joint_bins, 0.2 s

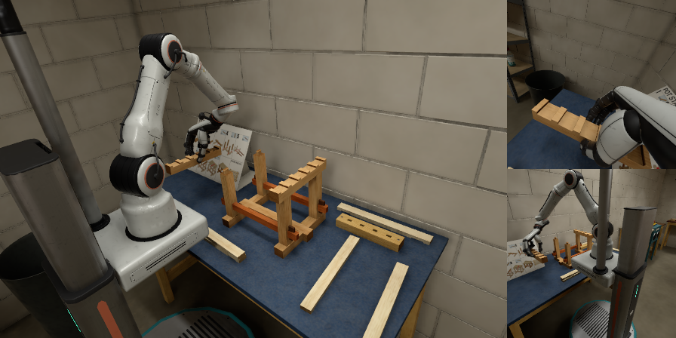R joints -19 29 105 -110 -74 106, 448 310 215, -36 2 -93, 0 100 2, 34, tips 21 40 176, 33 95 177, 8 95 177, -14 60 80, -31 60 72. Torso joints 588. Base. Camera -236 -784 804, 61 64 -47, 68 -72 -10

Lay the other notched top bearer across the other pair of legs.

143 121 127 124 111 131 36 128 128 128 128 128 128 128 128 128 128 128 128 128 128 128 128 128 128 128
